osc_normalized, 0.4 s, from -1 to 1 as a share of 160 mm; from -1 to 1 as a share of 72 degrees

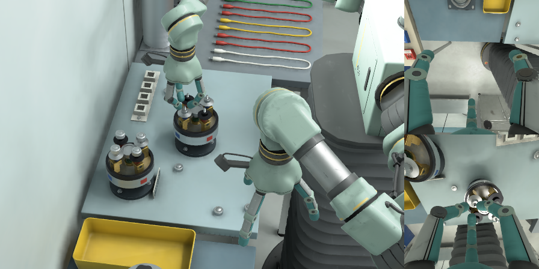R 519 -50 172, 0 0 -100, -66 -75 0, 18, tips 0 -14 146, 16 10 146, -16 9 146. L 329 412 329, 0 0 -100, 45 -89 0, 142, tips 0 82 147, 71 -41 147, -71 -41 147. Base. Camera 429 1178 1266, 2 -71 -70, -100 -5 2

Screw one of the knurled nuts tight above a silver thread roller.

[0.015, 0.150, 0.048, 0.000, 0.000, 0.604, 0.47, 0.000, -0.057, 0.000, 0.028, 0.012, -0.001, -0.037, 0.018, -0.001, 0.000, 0.000, 0.000, 0.000, 0.000, 0.000, -1.00, 0.000, 0.000, 0.000, 0.000, 0.000, 0.000, 0.000, 0.000, 0.000, 0.000, 0.000, 0.000]
